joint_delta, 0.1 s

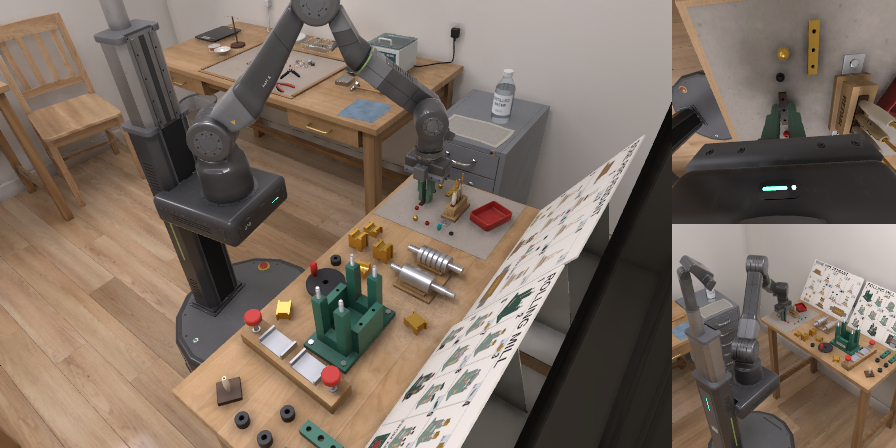R joints -27 50 79 0 51 -54, 580 189 14, 0 0 -100, 99 -16 0, 10. Torso joints 413. Base. Camera 900 -751 753, -42 64 -64, 87 49 -7

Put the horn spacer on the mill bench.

R500500500500500500512 B500500500
